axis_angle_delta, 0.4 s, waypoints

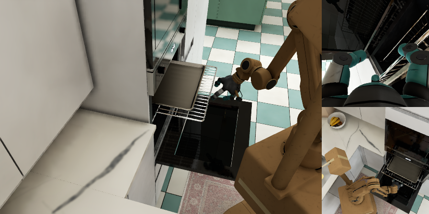R 513 23 -4, 35 36 -86, 62 61 50, 82, tips 0 -32 120, 52 30 119, -54 31 120. Camera -274 791 874, 65 -35 -68, -47 -88 0

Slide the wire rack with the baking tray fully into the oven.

position: 2.5 2.6 -0.5; rotation: 0.72 -0.70 0.02 4.0; gripper: 6.6; thumb: 0.0 0.9 0.0; index: -0.8 -0.5 0.0; middle: 0.7 -0.4 0.0
